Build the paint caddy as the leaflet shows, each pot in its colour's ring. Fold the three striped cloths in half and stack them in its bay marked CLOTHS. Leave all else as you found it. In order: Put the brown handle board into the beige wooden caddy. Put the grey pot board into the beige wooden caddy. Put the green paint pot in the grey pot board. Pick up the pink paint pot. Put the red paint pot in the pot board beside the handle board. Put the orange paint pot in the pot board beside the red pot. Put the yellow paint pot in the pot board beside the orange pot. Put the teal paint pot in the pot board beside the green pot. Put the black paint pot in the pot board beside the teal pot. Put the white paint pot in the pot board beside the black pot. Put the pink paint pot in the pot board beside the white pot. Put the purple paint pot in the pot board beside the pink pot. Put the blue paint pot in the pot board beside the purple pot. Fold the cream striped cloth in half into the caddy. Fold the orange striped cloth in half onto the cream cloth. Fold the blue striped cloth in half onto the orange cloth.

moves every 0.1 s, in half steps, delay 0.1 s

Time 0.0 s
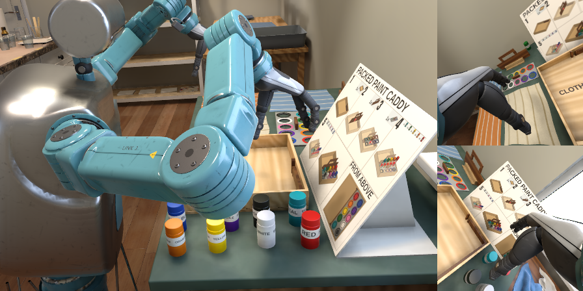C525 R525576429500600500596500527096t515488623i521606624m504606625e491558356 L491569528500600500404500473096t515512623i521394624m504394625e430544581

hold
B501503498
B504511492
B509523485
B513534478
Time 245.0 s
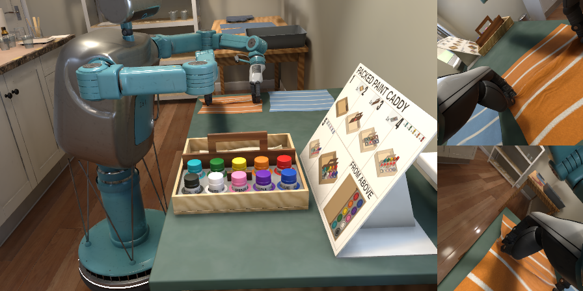C525 R480625626500600500505500600000t517536624i522548625m506548625e479574530 L528625623500600499506501600000t511455622i520444626m504438624e481576695

hold
Ri497482491
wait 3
Ri498481491m502492496
Rt503528488
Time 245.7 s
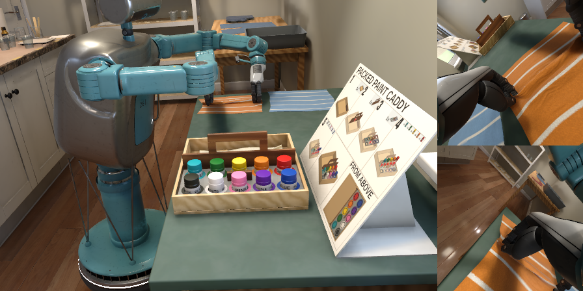C525 R480625626500600500505500600000t516537624i521548625m503546624e479574530 L529625623500600499505501600000t512455622i523445625m504438624e482576695

hold
Rm501491495
R499510496 L501512504
R499506496t503529487 L501506504
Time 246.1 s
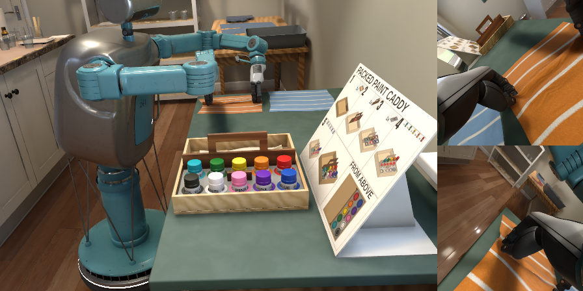C525 R480625626500600500505500600000t516536624i521547625m505547625e479574530 L529625623501600499505501600000t512455622i523445625m504438624e481576695

R499500496t503530487i497481490 L503498504
R499490496 L502488502
R500480498 L504478499502500500500
R498474500 L504472499
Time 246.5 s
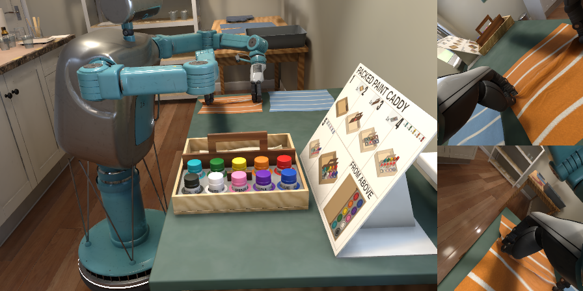C525 R480624625500600500505500600000t516537624i521548625m503546625e479574530 L529624623500600500505500600000t512455622i523445626m504438624e482576695

R498478500 L504474499
R498484500 L504480499
L502488502i496520491
R500496500 L502496502m500506497
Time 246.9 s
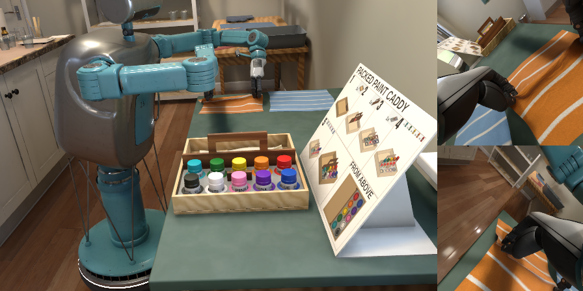C525 R480620625500600500505500600000t516537624i522548625m502546625e479571529 L529619623500600501505499600000t512455622i523445626m504438624e482574695

hold
Lt506479490
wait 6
R501506508
R503510518
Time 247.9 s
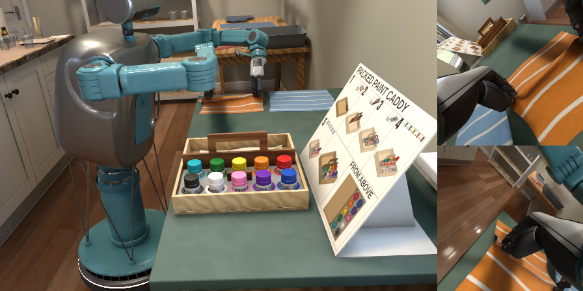C525 R480619625500600500505500600000t516537624i522548625m502546625e479571529 L529619623500600501505499600000t512455622i522445626m504438624e482574695

R504512526
R505512528502502500500
R505510528
R505510528
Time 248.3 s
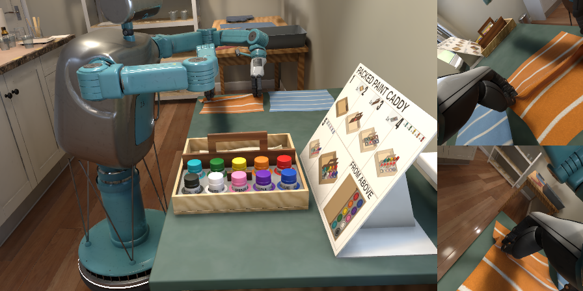C525 R481621629500600500505500600000t516537624i522548625m503546625e479573534 L529619623500600501505499600000t512455622i522445626m504438624e482574695

R504508524
R501506516i497481490
R499502508t502521492i498489495m502498498
R500502502502500500500t500512497i499497498m501502499
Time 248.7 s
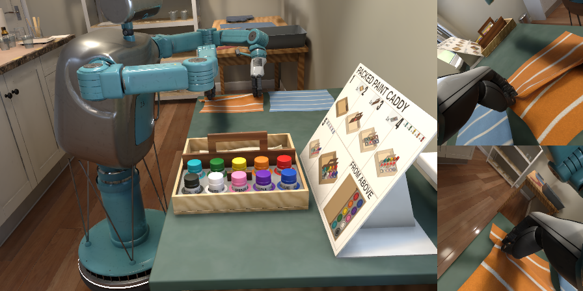C525 R482622635500600500505500600000t516537624i522548625m503546624e478574538 L529619623500600501505499600000t512455622i522445626m504438624e482574695

R500498498t500499500i500512502m501512501
R497494494t500502500i500506500m501508500
R497490492t500495500i500510499m501512500
R496490488t500498500i500503499m500504500
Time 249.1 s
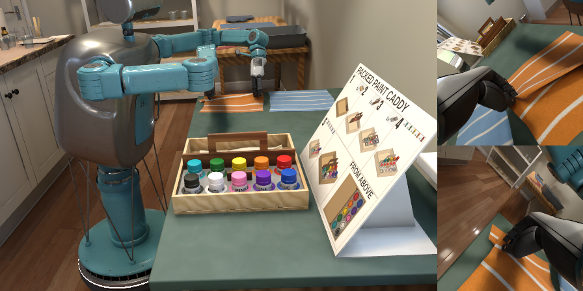C525 R481622635500600501505499600002t515538624i521556626m504555625e478574538 L529619623500600501505499600000t512455622i522445626m504438624e482574695

R498492488502500502500t500493500i500507500m500507500
R498494488t500496500i500502500m500502500
R496498488t500491500i500507500m500507500
R498500488t500497500i500502500m500502500e502492488
